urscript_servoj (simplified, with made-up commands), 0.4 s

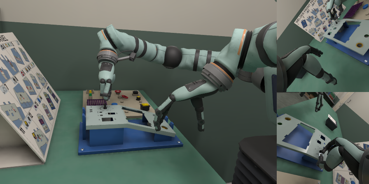R joints 96 53 -52 67 135 -93 -17, 663 -150 81, 0 -1 -100, 20 98 -1, 4, tips 14 27 91, 15 49 92, 5 37 53. L joints 127 59 -87 128 98 -95 125, 504 57 97, 4 0 -100, -100 7 -4, 81, tips 13 10 103, 17 -88 105, 3 -88 105. Torso joints 101. Base. Camera 661 447 294, -15 -94 -29, -99 13 7
right: servoj([1.6745, 0.9283, -0.9118, 1.1623, 2.3639, -1.6305, -0.2981])
right: rq_move(243)
right: set_thumb([0.014, 0.027, 0.091])
right: set_index([0.015, 0.049, 0.092])
right: set_middle([0.005, 0.037, 0.053])
left: servoj([2.2117, 1.0315, -1.5138, 2.2254, 1.7073, -1.6569, 2.1825])
left: rq_move(0)
left: set_thumb([0.013, 0.010, 0.103])
left: set_index([0.017, -0.088, 0.105])
left: set_middle([0.003, -0.088, 0.105])
set_torso([0.101])
set_base([0.000, 0.000, 0.0000])

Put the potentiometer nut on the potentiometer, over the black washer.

right: servoj([1.7033, 0.8640, -0.9217, 1.1139, 2.3300, -1.6135, -0.2876])
right: rq_move(255)
right: set_thumb([0.015, 0.034, 0.088])
right: set_index([0.016, 0.043, 0.089])
set_base([0.000, 0.000, 0.0002])
